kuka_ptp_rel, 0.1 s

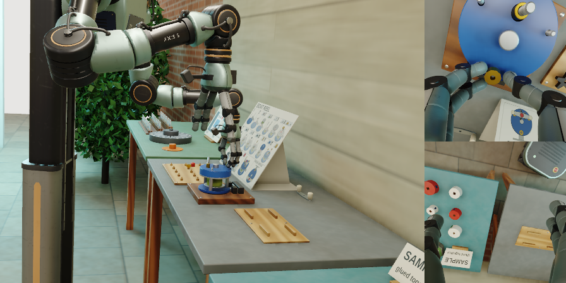R joints 0 54 125 59 -108 -91, 384 -370 349, 3 0 -100, -50 87 -1, 126, tips 0 -75 146, 12 74 147, -12 74 147. L joints 2 14 93 14 -94 -54, 427 318 128, 0 0 -100, -57 82 0, 19, tips 0 18 145, 12 -18 146, -12 -18 146. Torso joints 930. Base. Camera 407 -1477 519, -2 98 -18, 100 4 7

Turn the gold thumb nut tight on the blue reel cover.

L: PTP_REL {A1 -0.07, A2 0.02, A3 0.17, A4 0.03, A5 -0.05, A6 12.62}
L: GRIP(19.3)
L: SET_thumb({thumb_x 0.0, thumb_y 1.4, thumb_z 0.0})
